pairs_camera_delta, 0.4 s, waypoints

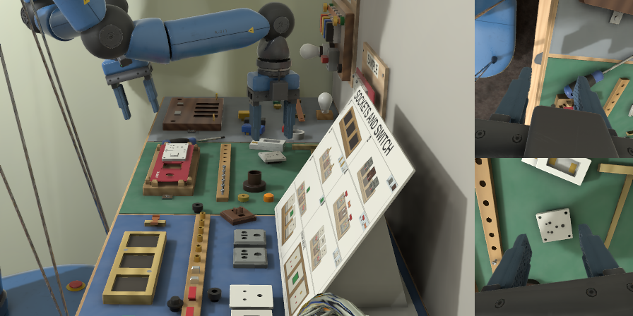R 70 -52 1476, -1 94 33, 97 -8 25, 59. L -209 -106 1584, 25 91 33, 97 -24 -8, 54. Base. Camera 510, 1 -94 -34

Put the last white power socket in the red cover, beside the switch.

R: position x=+1 y=+39 z=+12 rotation rx=+0.0 ry=+0.1 rz=+0.0 | L: position x=+0 y=+0 z=+0 | base forward=+0 left=+0 turn_left=+0.0
